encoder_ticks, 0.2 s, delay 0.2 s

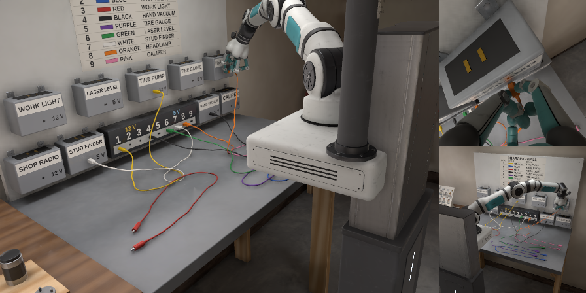R joints 41 61 40 -154 -56 -53, 752 -477 246, 55 1 -84, -84 -3 -55, 39, tips 0 28 99, 11 4 144, 16 22 109, -16 22 108, -14 5 145. Torso joints 752. Base. Camera -287 829 526, 60 -71 -36, -77 -63 -5
2512,2744,2500,297,1409,1442,39,0,28,99,11,4,144,16,22,109,-16,22,108,-14,5,145,752,0,0,2048

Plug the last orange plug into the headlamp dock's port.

2510,2750,2496,299,1415,1441,39,0,28,100,0,-1,139,16,22,109,-16,22,108,0,0,139,752,0,0,2048
